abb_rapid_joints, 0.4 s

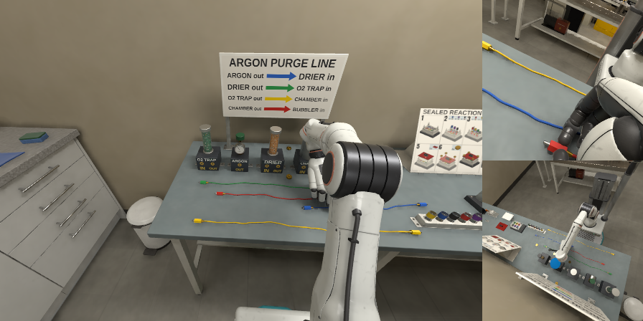R joints 8 32 82 -63 126 132, 535 -176 851, 1 -25 -97, -100 -4 0, 0, tips 25 50 155, 26 77 157, 9 62 100, -14 58 89, -30 56 80. Torso joints 362. Base. Camera 28 161 1442, 79 4 -62, 6 -100 0
MoveAbsJ [8.1,32.0,82.3,-62.6,126.0,132.4], vmax, fine, tool0;
g_MoveTo 0.0;
Set_thumb [24.6,49.7,154.7];
Set_index [26.2,77.4,156.8];
Set_middle [9.1,62.0,100.1];
Set_ring [-14.1,57.6,89.0];
Set_little [-30.3,56.4,80.4];
Set_torso [362.3];
Set_base [0.0,0.0,0.0];

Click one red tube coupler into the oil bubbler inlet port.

MoveAbsJ [7.6,29.8,82.5,-65.9,127.2,127.2], vmax, fine, tool0;
Set_thumb [25.5,57.8,150.8];
Set_index [28.1,70.3,153.1];
Set_middle [9.1,62.0,97.5];
Set_ring [-14.1,58.8,86.3];
Set_little [-29.7,56.4,79.4];
